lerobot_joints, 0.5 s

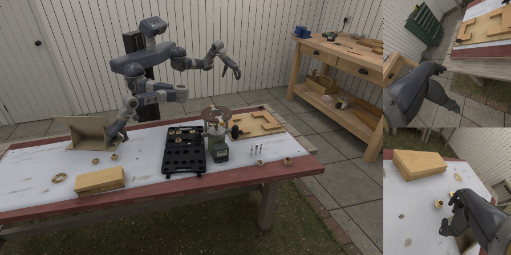R joints -8 85 83 114 -88 -60 -1, 258 -550 65, -1 -3 -100, -26 -96 3, 23, tips 16 20 107, 16 74 108, 7 43 74, -10 40 66, -21 39 60. L joints 75 77 -50 111 73 -98 24, 438 343 163, 0 0 -100, -100 0 0, 96, tips 15 12 123, 21 -106 124, 4 -106 125, -13 -107 122, -28 -104 102. Torso joints 412. Base. Camera 1156 -1069 774, -51 66 -55, 81 58 -6
{"right_j1.pos": -7.5, "right_j2.pos": 84.9, "right_j3.pos": 82.8, "right_j4.pos": 113.9, "right_j5.pos": -87.7, "right_j6.pos": -59.8, "right_j7.pos": -0.8, "right_grip.pos": 24, "right_thumb_x.pos": 16.2, "right_thumb_y.pos": 20.2, "right_thumb_z.pos": 106.8, "right_index_x.pos": 16.4, "right_index_y.pos": 73.5, "right_index_z.pos": 107.8, "right_middle_x.pos": 6.5, "right_middle_y.pos": 43.2, "right_middle_z.pos": 74.2, "right_ring_x.pos": -9.8, "right_ring_y.pos": 40.2, "right_ring_z.pos": 65.8, "right_little_x.pos": -21.4, "right_little_y.pos": 38.9, "right_little_z.pos": 59.8, "left_j1.pos": 74.8, "left_j2.pos": 77.3, "left_j3.pos": -50.3, "left_j4.pos": 110.7, "left_j5.pos": 72.5, "left_j6.pos": -98.1, "left_j7.pos": 23.6, "left_grip.pos": 100, "left_thumb_x.pos": 15.1, "left_thumb_y.pos": 12.0, "left_thumb_z.pos": 123.1, "left_index_x.pos": 21.1, "left_index_y.pos": -105.7, "left_index_z.pos": 124.2, "left_middle_x.pos": 4.0, "left_middle_y.pos": -106.2, "left_middle_z.pos": 125.3, "left_ring_x.pos": -12.5, "left_ring_y.pos": -106.9, "left_ring_z.pos": 121.5, "left_little_x.pos": -28.1, "left_little_y.pos": -104.4, "left_little_z.pos": 102.2, "t1.pos": 411.9, "forward.pos": 0.0, "left.pos": 0.0, "turn_left.pos": 0.0}

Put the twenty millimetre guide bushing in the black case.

{"right_j1.pos": -0.2, "right_j2.pos": 82.3, "right_j3.pos": 85.1, "right_j4.pos": 107.6, "right_j5.pos": -85.9, "right_j6.pos": -57.5, "right_j7.pos": 2.6, "right_grip.pos": 25, "right_thumb_x.pos": 16.1, "right_thumb_y.pos": 20.3, "right_thumb_z.pos": 106.8, "right_index_x.pos": 16.2, "right_index_y.pos": 73.6, "right_index_z.pos": 107.7, "right_middle_x.pos": 6.5, "right_middle_y.pos": 43.2, "right_middle_z.pos": 74.3, "right_ring_x.pos": -9.8, "right_ring_y.pos": 40.2, "right_ring_z.pos": 65.9, "right_little_x.pos": -20.7, "right_little_y.pos": 38.9, "right_little_z.pos": 59.3, "left_j1.pos": 75.1, "left_j2.pos": 76.6, "left_j3.pos": -50.9, "left_j4.pos": 111.2, "left_j5.pos": 71.9, "left_j6.pos": -97.8, "left_j7.pos": 23.5, "left_grip.pos": 100, "left_thumb_x.pos": 15.1, "left_thumb_y.pos": 12.0, "left_thumb_z.pos": 123.1, "left_index_x.pos": 21.1, "left_index_y.pos": -105.7, "left_index_z.pos": 124.2, "left_middle_x.pos": 4.0, "left_middle_y.pos": -106.2, "left_middle_z.pos": 125.3, "left_ring_x.pos": -12.5, "left_ring_y.pos": -106.9, "left_ring_z.pos": 121.5, "left_little_x.pos": -28.1, "left_little_y.pos": -104.4, "left_little_z.pos": 102.2, "t1.pos": 417.1, "forward.pos": -0.1, "left.pos": 0.3, "turn_left.pos": 0.0}
